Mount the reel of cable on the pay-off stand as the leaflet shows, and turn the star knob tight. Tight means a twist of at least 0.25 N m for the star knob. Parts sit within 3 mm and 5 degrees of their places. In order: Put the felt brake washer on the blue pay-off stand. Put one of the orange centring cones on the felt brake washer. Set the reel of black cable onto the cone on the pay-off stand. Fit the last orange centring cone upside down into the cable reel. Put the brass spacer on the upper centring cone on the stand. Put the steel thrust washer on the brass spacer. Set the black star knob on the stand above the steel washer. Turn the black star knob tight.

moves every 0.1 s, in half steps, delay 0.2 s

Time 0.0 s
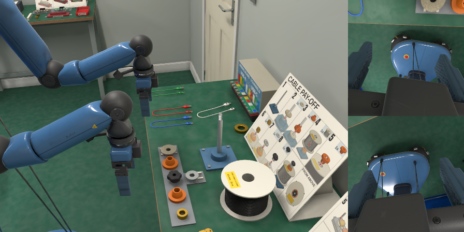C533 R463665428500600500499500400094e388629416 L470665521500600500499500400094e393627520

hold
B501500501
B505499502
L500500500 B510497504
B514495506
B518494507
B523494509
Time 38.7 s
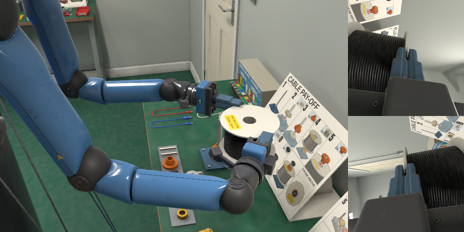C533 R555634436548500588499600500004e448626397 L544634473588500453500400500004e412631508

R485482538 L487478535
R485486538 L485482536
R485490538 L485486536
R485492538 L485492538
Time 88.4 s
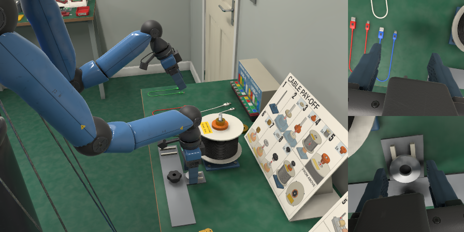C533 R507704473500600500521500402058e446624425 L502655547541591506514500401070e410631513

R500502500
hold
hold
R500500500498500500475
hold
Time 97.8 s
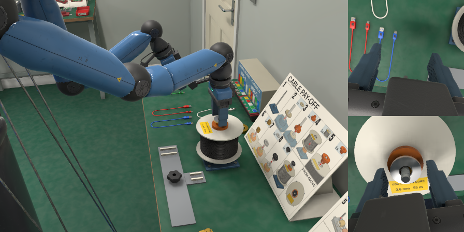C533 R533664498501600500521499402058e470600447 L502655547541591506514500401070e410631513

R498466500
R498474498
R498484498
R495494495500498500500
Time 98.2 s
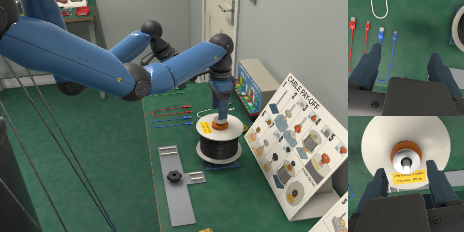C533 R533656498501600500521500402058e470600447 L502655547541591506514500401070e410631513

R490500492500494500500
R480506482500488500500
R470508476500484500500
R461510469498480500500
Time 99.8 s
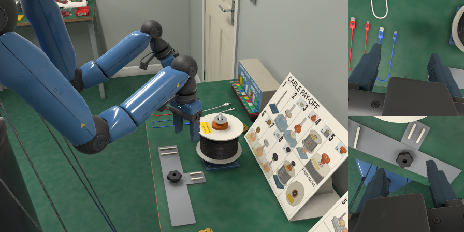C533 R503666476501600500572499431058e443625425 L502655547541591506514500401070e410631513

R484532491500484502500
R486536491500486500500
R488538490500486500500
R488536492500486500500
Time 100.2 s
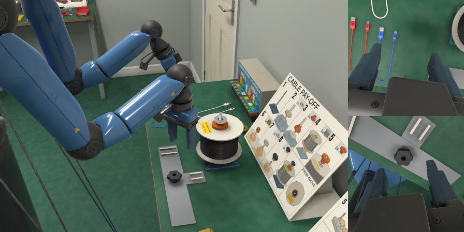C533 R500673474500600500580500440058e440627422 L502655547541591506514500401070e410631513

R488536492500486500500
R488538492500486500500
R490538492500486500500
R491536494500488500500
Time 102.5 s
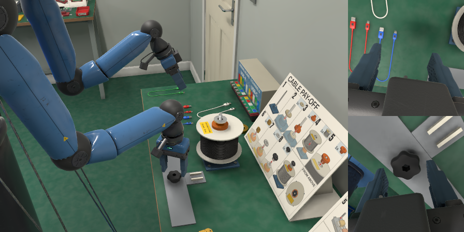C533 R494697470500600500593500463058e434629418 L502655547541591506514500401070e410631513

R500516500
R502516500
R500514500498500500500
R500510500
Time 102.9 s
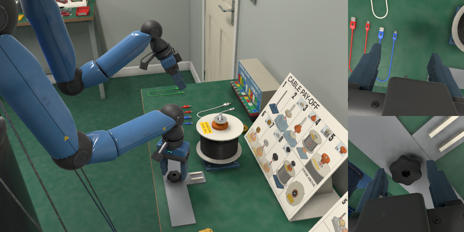C533 R494701470500600500593500463058e435629418 L502655547541591506514500401070e410631513

R500506500
R500504498
hold
hold
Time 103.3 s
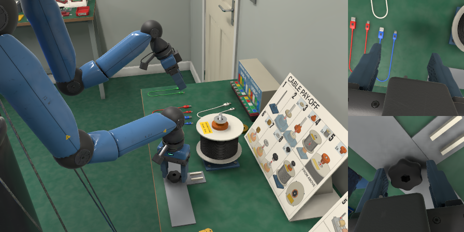C533 R494703470500600499593500463058e435628419 L502655547541591506514500401070e410631513

R500500500500500498471
hold
R500500500500500500500
hold
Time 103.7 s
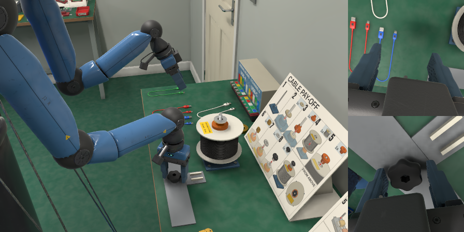C533 R494703470500600499593499463056e435629418 L502655547541591506514500401070e410631513

hold
hold
R498496500
R498492500500498500500
R500484500502494500500
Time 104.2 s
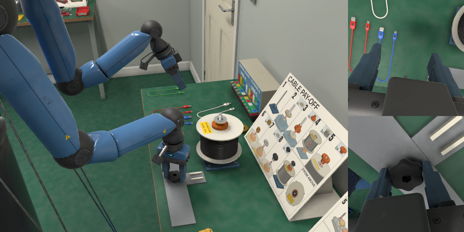C533 R494703470500600499593500463047e435629418 L502655547541591506514500401070e410631513

R500478500502492500500
R498472498500490500500
R498470498500488500500
R500472500500488500500
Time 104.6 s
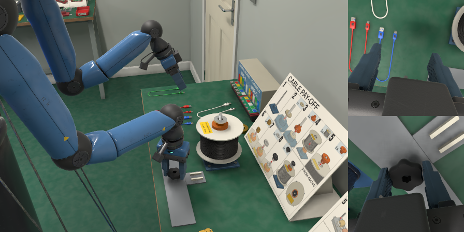C533 R494698470500600500595500469047e434629417 L502655547541591506514500401070e410631513

R500472500500488502500
R500468500500486502500
R502464500500482500500
R504462501500478500500
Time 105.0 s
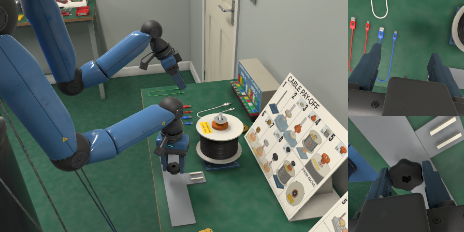C533 R493692470500600500598500478047e433629417 L502655547541591506514500401070e410631513

R507460505500476500500
R508456507500474500500
R508454507500470500500
R510452508500468500500
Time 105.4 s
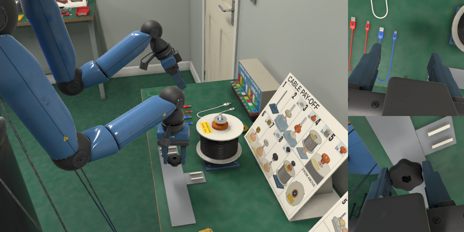C533 R495683471500600501600500497047e435629418 L502655547541591506514500401070e410631513

R511452512498466500500
R513454512498466500500
R514456509500466500500
R517460511502464500500
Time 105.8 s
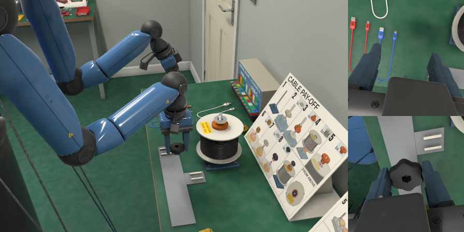C533 R497673473500600500597500522047e438627421 L502655547541591506514500401070e410631513

R517464511500464500500
R517466511500466500500
R517470511500468500500
R519476512500468498500
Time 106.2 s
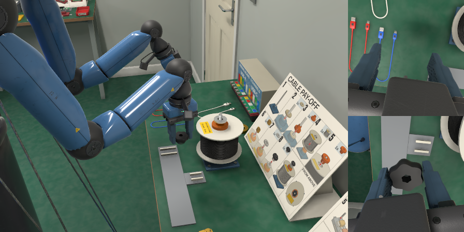C533 R501664475500600500588500548047e442625424 L502655547541591506514500401070e410631513

R522480516500468498500
R526480519500466500500
R531480520500466500500
R534478524500466500500
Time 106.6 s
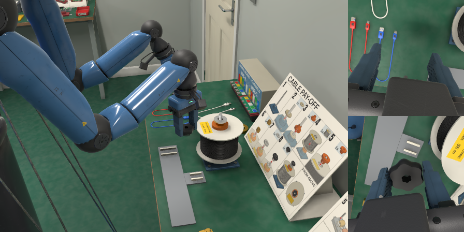C533 R506660479500600500573500568047e447623428 L502655547541591506514500401070e410631513

R534478527500466500500
R537480529500466500500
R539484531502466500500
R541486530502466498500
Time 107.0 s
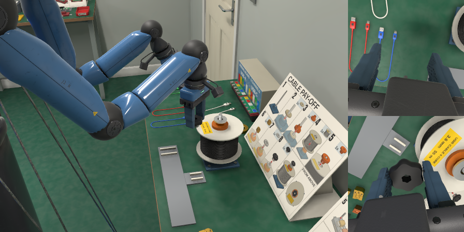C533 R514655484500600500552500585047e455617435 L502655547541591506514500401070e410631513

R541486528500466498500
R538488525500468500500
R533490520502470500500
R526494517502472500500
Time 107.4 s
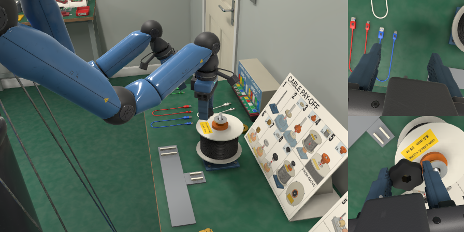C533 R523653490500600500529500596047e463610440 L502655547541591506514500401070e410631513

R522496516500474500500
R519498514500476498500
R515500513500476498500
R513502512500476500500
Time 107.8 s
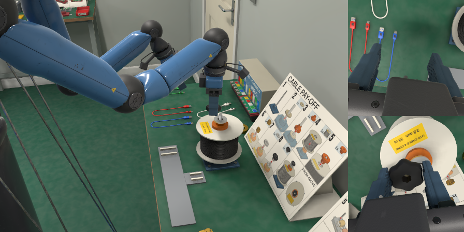C533 R528652494500600500508500600047e467605444 L502655547541591506514500401070e410631513

R515506511502474500500
R514506509502476500500
R512508508500478500500
R510506508500480500500
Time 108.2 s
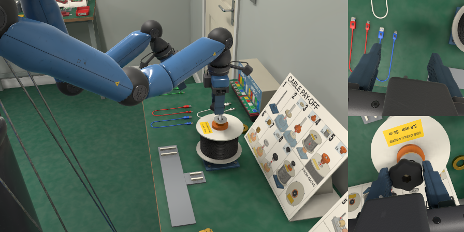C533 R531653496500600501489499599047e470601446 L502655547541591506514500401070e410631513

R508504507500484500500
R505504503500488498500
R502502502
R500500500500498500500
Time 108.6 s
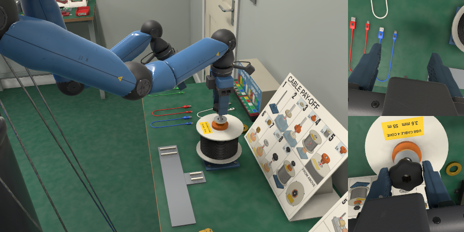C533 R533655498500600500477500597047e471599447 L502655547541591506514500401070e410631513

hold
hold
R500498500
R502498502
hold
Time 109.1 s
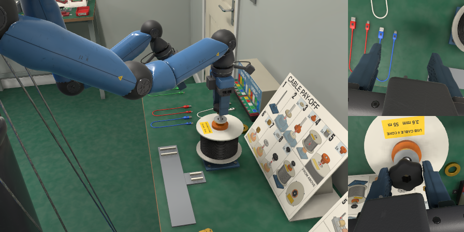C533 R533655498500600500476500597047e471599447 L502655547541591506514500401070e410631513

R500502500
hold
R498504500
R500504502
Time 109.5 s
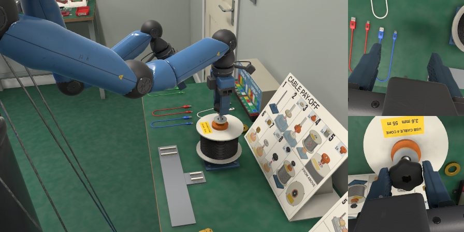C533 R534655498500600500476500597047e472598447 L502655547541591506514500401070e410631513

R500504502
R500504500
R500504500
R500502500
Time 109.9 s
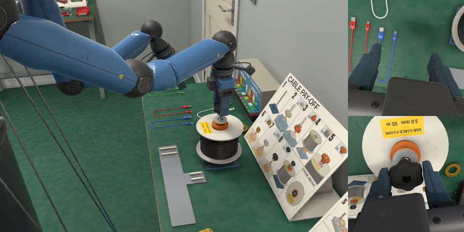C533 R534656498500600500476500597047e472598448 L502655547541591506514500401070e410631513

R500500500
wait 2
R498502500
hold
R498504500
R498504500
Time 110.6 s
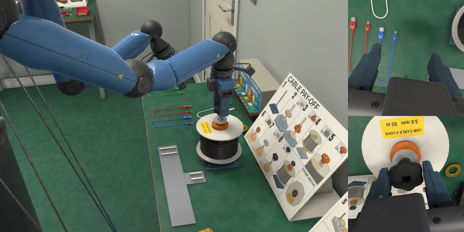C533 R533657498500600500476500597047e472598448 L502655547541591506514500401070e410631513

R500508500
R500506500
R500502500
hold
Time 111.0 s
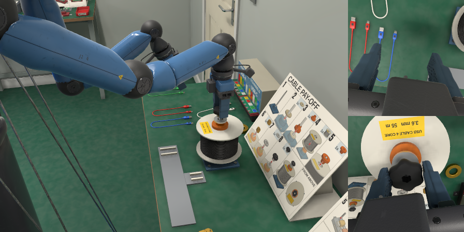C533 R533658498500600500476500597047e472598447 L502655547541591506514500401070e410631513

hold
R500500500
hold
R500502500
R500502500
R500504500
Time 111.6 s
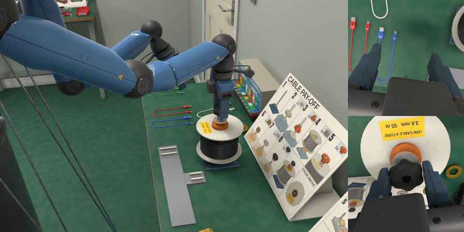C533 R533659498500600500476500597047e472598447 L502655547541591506514500401070e410631513

R500506500
hold
R500506500
hold
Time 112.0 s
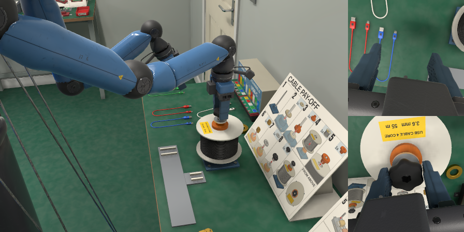C533 R533659498500600500476500597047e472598447 L502655547541591506514500401070e410631513

R500508500
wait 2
R500508500500516500500
R498508500500534500500
R498508500500554500500
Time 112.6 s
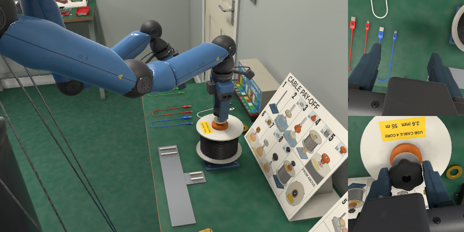C533 R533659498500600500480500598047e472598448 L502655547541591506514500401070e410631513

R498506500500574500500
R498506500500590500500
R498508500500600500500
R498508500500604500500
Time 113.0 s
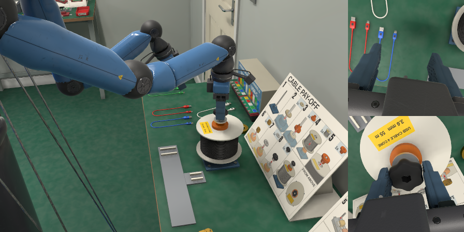C533 R533659498500600500533500595047e472598447 L502655547541591506514500401070e410631513

R500508500500606500500
R500508500500606500500
R498508500500606500500
R498508500500606500500
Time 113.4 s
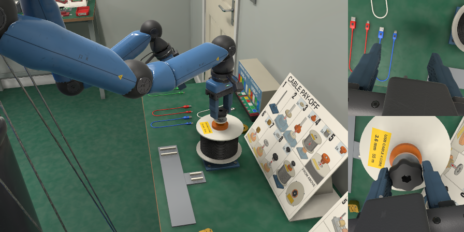C533 R533659498500600500590500543047e472598447 L502655547541591506514500401070e410631513

R498508502500606500500
R498508502500606500500
R498508502500606500500
R498508500500606500500
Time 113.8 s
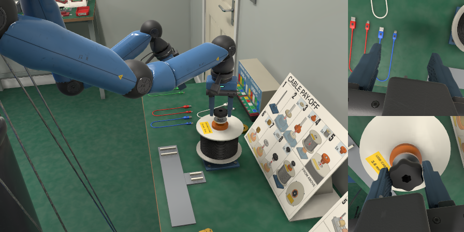C533 R534660498500600500594500465047e472598448 L502655547541591506514500401070e410631513

R498508500500606500500
R498508500500606500500
R498508500500606500500
R500508500500606500500
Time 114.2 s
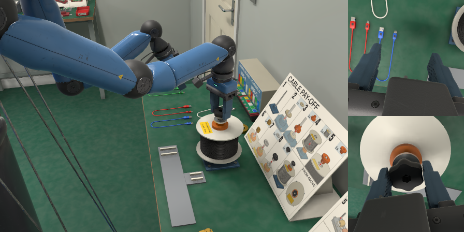C533 R534660498500600500540500409047e472598447 L502655547541591506514500401070e410631513

R500508500500606500500
R500508500500606500500
R500508502500606500500
R500508502500606500500
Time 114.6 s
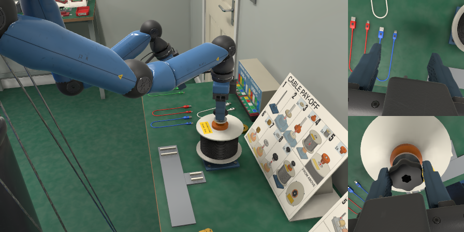C533 R534660498500600500463500407047e472598448 L502655547541591506514500401070e410631513

R500508502502606500500
R498508502502606500500
R498508502500604500500
R498506502500590500500
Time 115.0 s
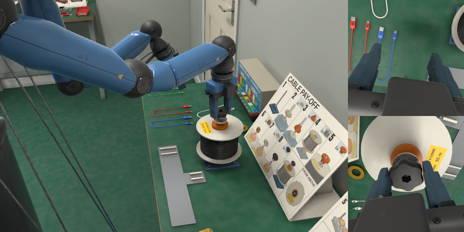C533 R534660498500600500407500462047e472598447 L502655547541591506514500401070e410631513

R500506500500572500500
R500506500500554500500
R500506500500540500500
R500506500500524500500
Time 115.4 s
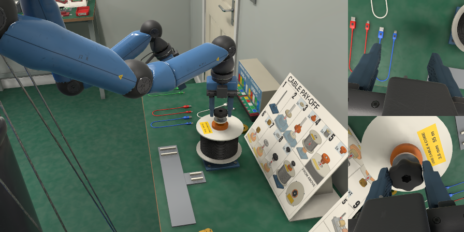C533 R533660498500600500401500517047e472598447 L502655547541591506514500401070e410631513

hold
hold
R500506500500500500515
hold
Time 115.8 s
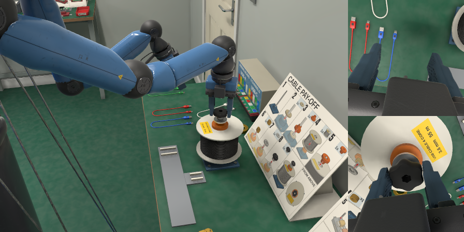C533 R533660498500600500404500527047e472598447 L502655547541591506514500401070e410631513

hold
hold
hold
hold
R498500500500498500500
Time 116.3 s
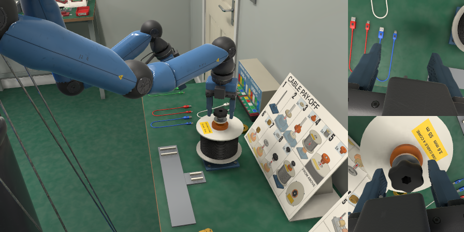C533 R534661498500600500404500527062e472598447 L502655547541591506514500401070e410631513

R498498500500484500500
R500498500502466500500
R502500500502446500500
R500500498500428500500
